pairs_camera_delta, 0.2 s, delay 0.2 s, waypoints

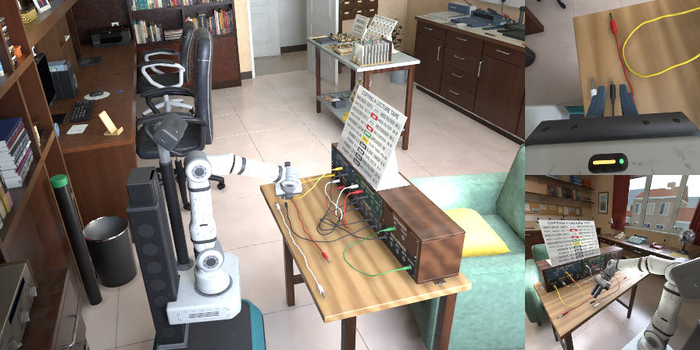R 106 92 2064, -2 38 93, 99 -11 6, 22. Camera 1862, -7 -88 -47

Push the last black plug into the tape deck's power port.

position x=+1 y=+33 z=+26 rotation rx=+0.2 ry=+1.8 rz=+1.0
